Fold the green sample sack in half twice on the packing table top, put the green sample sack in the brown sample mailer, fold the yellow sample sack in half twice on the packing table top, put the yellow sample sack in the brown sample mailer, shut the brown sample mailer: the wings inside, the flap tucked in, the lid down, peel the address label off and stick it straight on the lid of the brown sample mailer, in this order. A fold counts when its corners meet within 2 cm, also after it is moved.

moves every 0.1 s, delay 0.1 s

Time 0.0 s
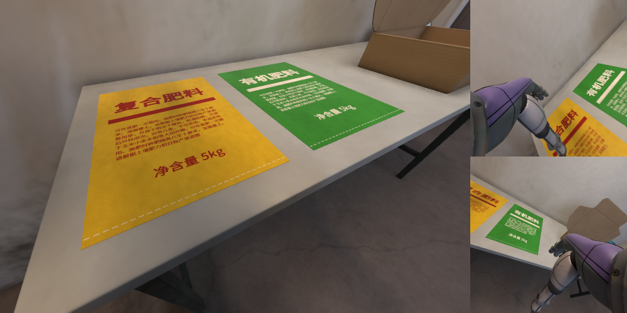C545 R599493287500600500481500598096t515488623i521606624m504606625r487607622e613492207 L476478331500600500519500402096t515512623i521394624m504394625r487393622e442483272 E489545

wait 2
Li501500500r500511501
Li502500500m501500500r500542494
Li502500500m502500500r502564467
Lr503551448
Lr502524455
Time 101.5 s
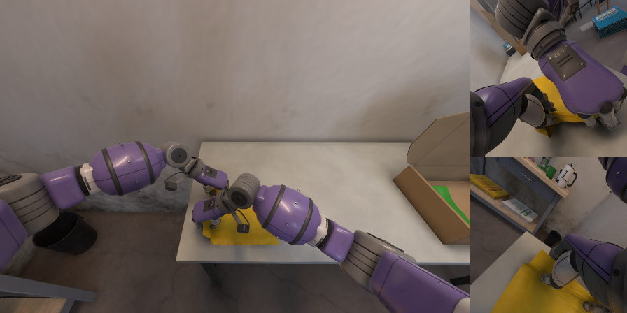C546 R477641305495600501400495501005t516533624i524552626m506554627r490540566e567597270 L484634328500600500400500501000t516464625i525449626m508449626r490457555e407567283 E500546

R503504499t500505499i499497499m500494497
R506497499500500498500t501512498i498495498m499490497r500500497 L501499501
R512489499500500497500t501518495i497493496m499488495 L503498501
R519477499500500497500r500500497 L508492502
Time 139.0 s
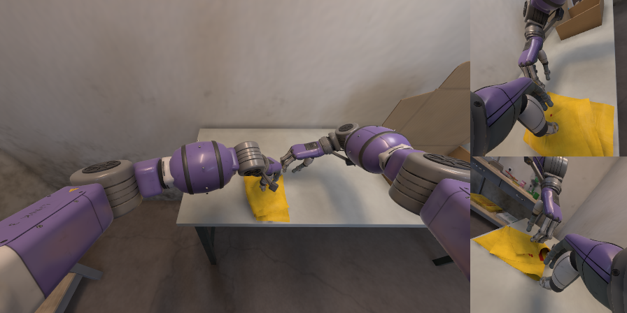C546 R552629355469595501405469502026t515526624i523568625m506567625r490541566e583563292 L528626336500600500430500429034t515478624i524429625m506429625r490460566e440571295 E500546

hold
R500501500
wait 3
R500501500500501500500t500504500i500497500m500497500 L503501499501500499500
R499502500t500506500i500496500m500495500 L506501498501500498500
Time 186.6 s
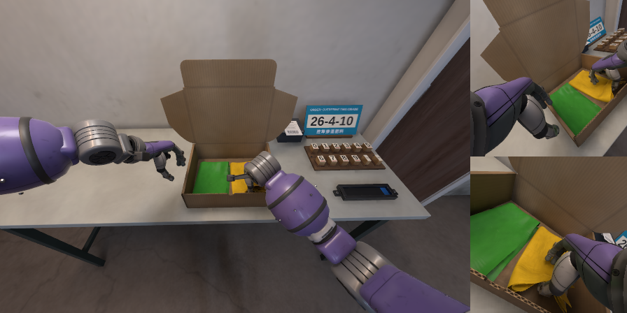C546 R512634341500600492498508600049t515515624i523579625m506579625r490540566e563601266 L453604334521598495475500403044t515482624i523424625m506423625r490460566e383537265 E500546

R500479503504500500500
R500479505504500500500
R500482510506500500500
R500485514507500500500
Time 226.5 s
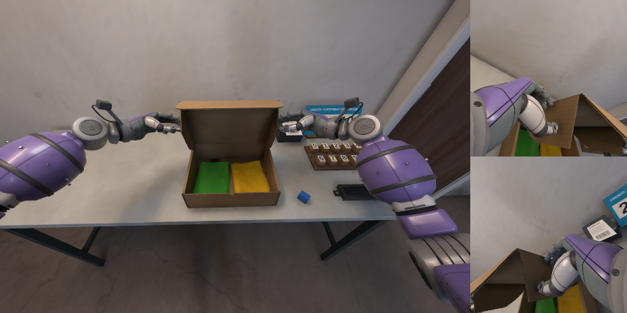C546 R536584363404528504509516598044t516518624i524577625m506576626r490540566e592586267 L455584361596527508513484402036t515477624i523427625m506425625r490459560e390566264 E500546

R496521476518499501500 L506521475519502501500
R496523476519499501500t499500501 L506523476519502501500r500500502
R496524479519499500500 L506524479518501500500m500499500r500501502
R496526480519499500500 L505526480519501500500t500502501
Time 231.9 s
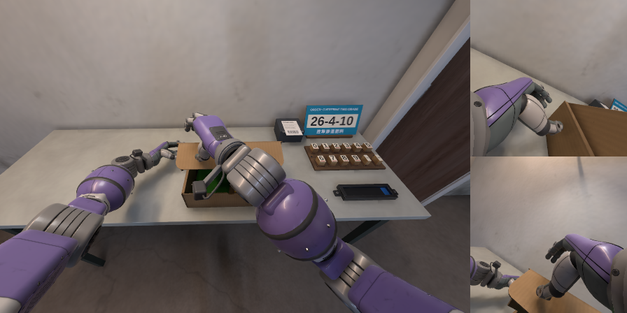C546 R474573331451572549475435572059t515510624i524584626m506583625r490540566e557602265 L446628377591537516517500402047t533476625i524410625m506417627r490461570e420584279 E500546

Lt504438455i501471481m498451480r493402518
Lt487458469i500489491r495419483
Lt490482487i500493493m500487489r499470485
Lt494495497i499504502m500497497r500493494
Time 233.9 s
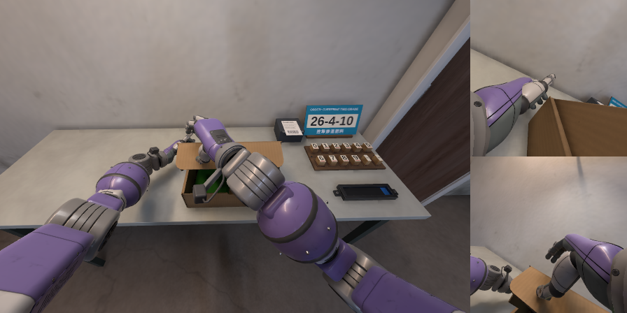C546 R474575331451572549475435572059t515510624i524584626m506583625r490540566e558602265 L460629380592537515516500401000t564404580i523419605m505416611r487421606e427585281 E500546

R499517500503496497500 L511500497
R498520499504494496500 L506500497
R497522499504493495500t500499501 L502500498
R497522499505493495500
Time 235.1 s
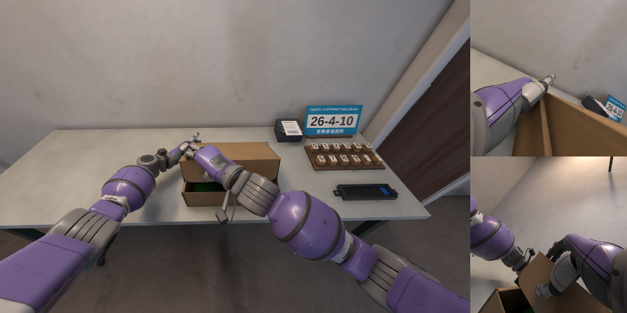C546 R472597331451572549447431549059t517509625i523584626m506583625r490540566e573599264 L465629379591537515516500401000t564404580i523419605m505416611r486420606e427589278 E500546

Rt498505500i500497500m500497500r500500499 Lr501504499
Rt498507499m500496499r500500498
Rr500500497 Lr500505499
R499503502501499499500t498508499i500496499m500498499r500500497 L500500500
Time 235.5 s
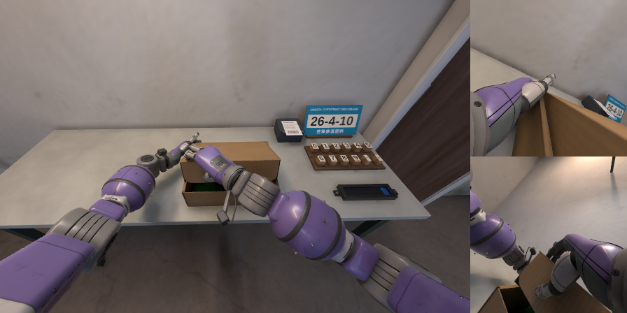C546 R472598332452572549446431549058t517509625i524583626m506581625r490541564e573599264 L465629379591537515516500401000t564404580i523419605m505416611r487419606e427589278 E500546

R499507502502497499500t498508500i500495500m500498500r500500497 Lr500505499
R499512501502496498500t498506500r500500497 Lr500505499
R499516500503496497500t498504500i500497500m500500501r500501498 Lr500506499
R499519499503496497500t498503500i500498500r500501500
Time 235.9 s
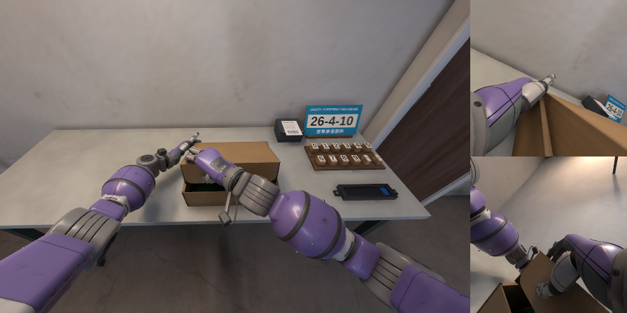C546 R472600331451572549444431546054t518511625i524582625m506578625r490541560e574598264 L465629379592537515516500401000t564404580i523419605m505416611r487420606e427588278 E500546

R499519498503496497500t497502500m500502500r500500502 Lr500506498
R499517495
R499516494t497502500i500499500r500499503
R499513494 Lr501505499
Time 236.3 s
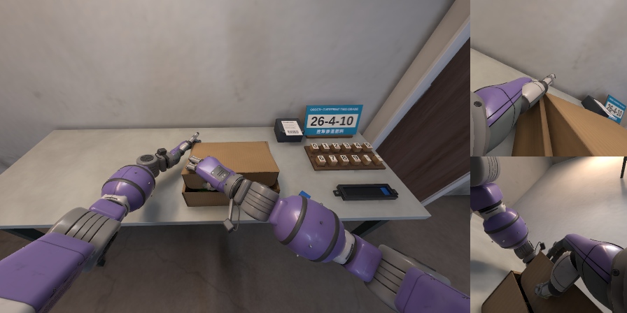C546 R471607330451572549440431540056t518510625i523583625m506580625r490541561e576598263 L465629379592537515516500401000t564404580i523419605m505416611r486421605e427588278 E500546

R500508496500501500500r500500502
R500504498
Rt496502499r500500501
Rr500500501
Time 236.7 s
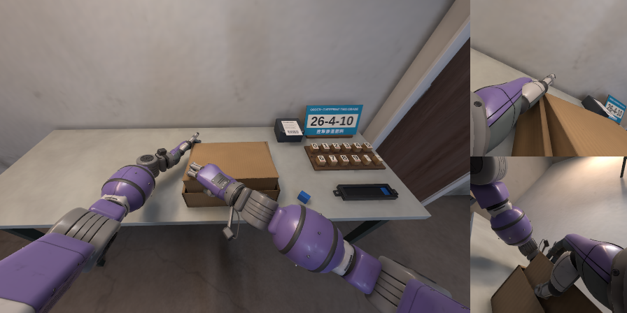C546 R472611328451572549440431541057t518510625i523583625m506580625r490541563e575601259 L465629379592537515516500401000t564404580i523419605m505416611r487423605e427588278 E500546

hold
Rt497502500r500500501 Lr500502500
hold
R500500499498502501500
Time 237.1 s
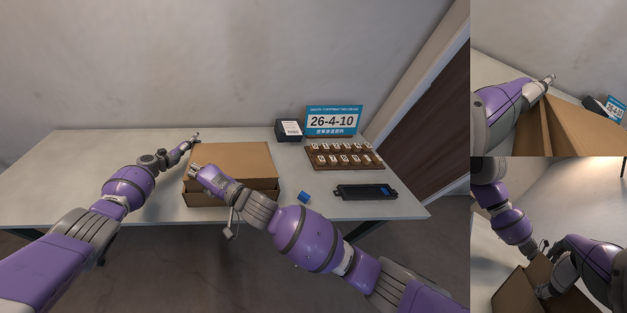C546 R471611328451572549440431541058t518509624i523583625m506580625r490541565e575601259 L465629379591537515516500401000t564404580i523419605m505416611r487423605e427588278 E500546

R500499497496504503500e496505492 Lr501501500
R501498494494508505500
R502498492493510507500
R502503492494510507500i500501500m500503500
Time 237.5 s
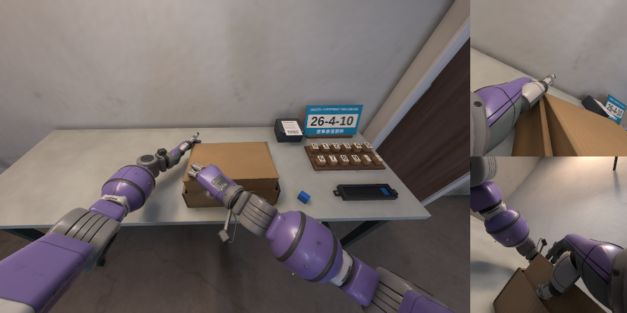C546 R472611326451573548448431551056t516510624i524582625m506580625r490541565e573603255 L465629379592537515516500401000t564404580i523419605m505416611r487423605e427589278 E500546

R502508493496507505500t499500500r500500501 Lr499500500
R501516495 Lr499499500
R499522497500499499500m500501500
R499523498501498498500i500498500 Lr500499500
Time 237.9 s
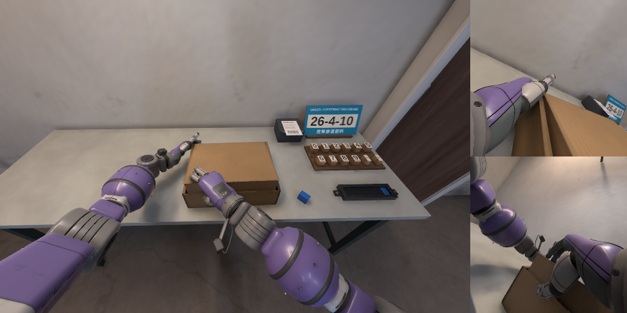C546 R472615323451572549457431558058t515511624i524585625m506584625r490541566e568608244 L466629379592537515516500401000t564404580i523419605m505416611r487423605e427589278 E500546

R499521499502497498500 Lr500499500
R499518500502497498500m500499501
R499516500502497498500
R499512500i500498501
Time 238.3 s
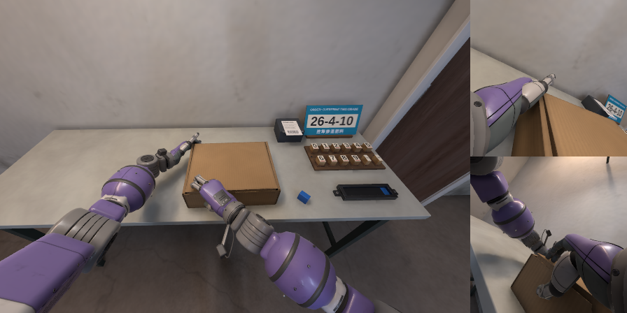C546 R472623323451572549452431554058t515511624i524584625m506584625r490541566e568608243 L465629379591537515516500401000t564404580i523419605m505416611r487422605e427589278 E500546

R499509500500499499500
R499505500
hold
Rm500498500
Ri501500499r500499501
Rt500503500i501502499m500499499
R500497498t500509500 L498500502
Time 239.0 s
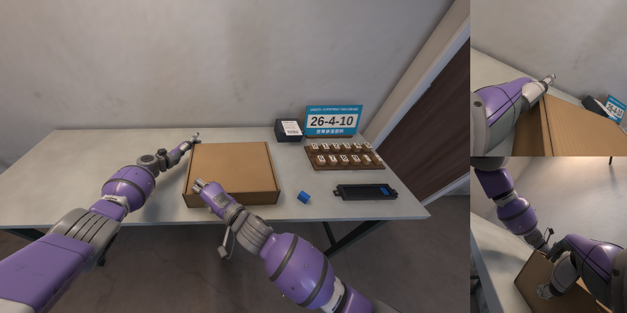C546 R472625323451572549451431553058t515511624i524583626m506584626r490541565e567608243 L465629379591537515517500401000t564404580i523419605m505416611r487422605e427589278 E500546

R502491496t500502500i500499500 L494500504
R509481494500502500500t501507500i499494500m500495500r500500499 L486497504
R519475492500504500500t501506499i499492500m500494500r500500497 L479495503
R531474494501506500500t500501500i500498500m500499500r500501500 L475491501500501501500
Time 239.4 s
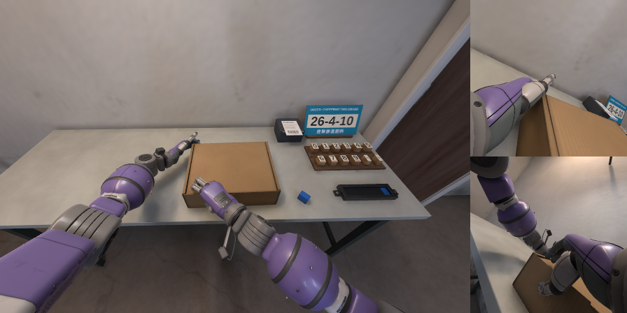C546 R474621321452572549451431554051t515516624i524582625m506582625r490540566e570608242 L463629380592537515516500401000t564404580i523419605m505416611r487422605e427587280 E500546

R539476500501508500500t500503500i500496500m500496500r500500501e526492488 L476489499501502502500e484489502
R545481509501508500500i500495500m500495500e527490492 L483487498502504505500e482490500
R546486518500508500500i500495500m500495500e526489496 L491485497502506507500e484493498
R547490523500508500500i500495500m500496500e524488500 L496484496502507508500
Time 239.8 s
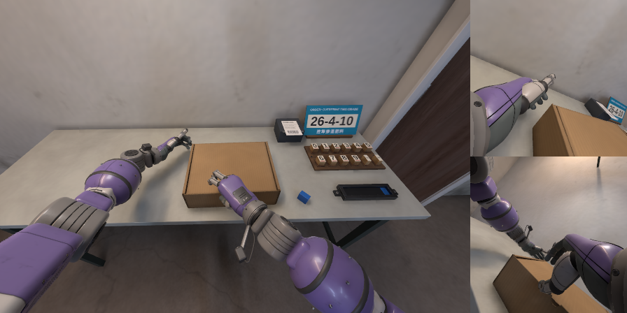C546 R489612322457572554457431558041t515520624i524576625m506577625r490540566e580605237 L453625380591540513513502401000t564404580i523419605m505416611r487422605e421583281 E500546

R547491525501508500500t500503500i500499500m500499500e523487501 L498484496503508508500
R546491525501508500500t500511498i499495499m500495499r500500498e522487501 L499484496503508508500
R546491524501508500500t499500500i500499500m500500501r500501500e520487502 L499484496503507508500
R546491524501508500500t500505499i500496500m500496500r500500499e519486502 L498484496503507508500
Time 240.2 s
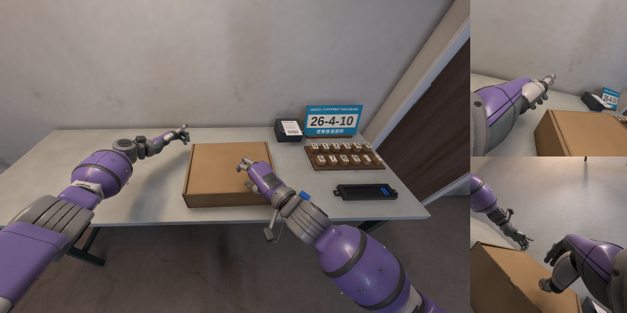C546 R509607332463572559464430562032t515525624i523572625m506573625r490540566e590599237 L452618378586551505502507400000t564404580i523419605m505416611r487422605e416580280 E500546

R547491525501508500500t500495501i501501501m500500501r500500501 L499483496503508509500
R546491526500508500500t500496501 L499482496503508509500
R546493526500508500500i500502500m500501500 L500485495502508509500
R541494529501508499500 L502486494503509509500
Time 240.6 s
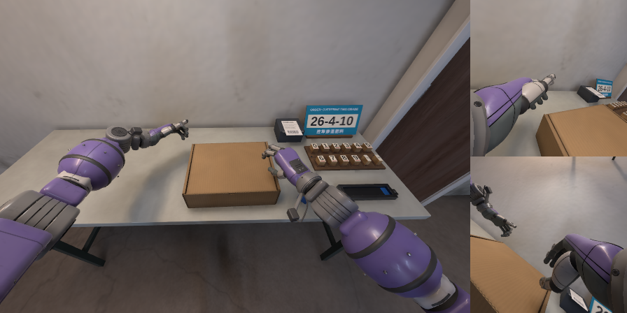C546 R529604343470571563471430565031t515524624i524570626m506571625r490540566e598593239 L451612376579561499490511401000t564404580i523419605m505416611r487422605e411576280 E500546

R535497532501509499500 L505488493504510510500
R529501536501509500500 L508490493504511512500
R525504538501509500500 L511493492504512513500
R524505541500509500500 L512494491504512513500
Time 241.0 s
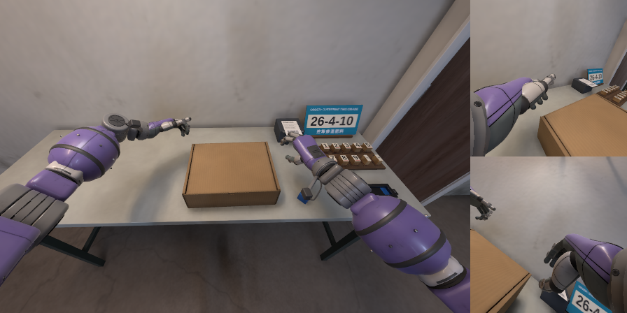C546 R545602356478571567479429567034t515522625i524571625m506571625r490540566e599591244 L453607373568573492475513404000t564404580i523419605m505416611r487422605e408572281 E500546

R522504540500508500500 L512494491505512513500
R521504539501508500500 L512494491505512513500
R522505540501509499500 L513494490504513513500
R523505541501509499500 L513494490504513513500
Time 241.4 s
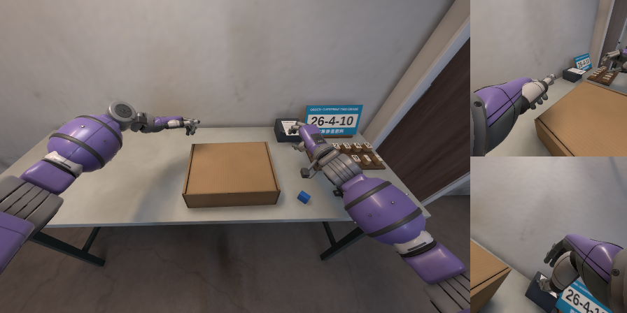C546 R555604373486570570487429569034t515522625i524571625m506571625r490540566e594592254 L457605369551585486456512411000t564404580i523419605m505416611r487422605e407568282 E500546

R522505539500508500500 L513494491505512513500
R521507538500508500500 L513495491505512513500
R518511536501507499500 L513495491504512513500e501488507
R512522528501505499500 L512498493504511512500
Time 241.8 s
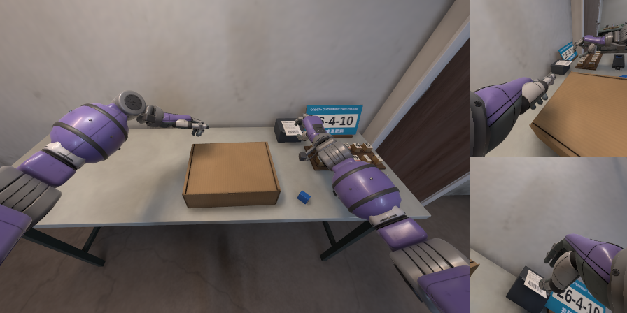C546 R565606390495570571496428570034t515522625i524571625m506571625r490540566e585591267 L462603365530594485438508422000t564404580i523419605m505416611r487422605e408565285 E500546

R506530520 L510500495504509510500
R501534512500501500500 L508501496502507507500
R500530506 L505500498501504504500
R500523501
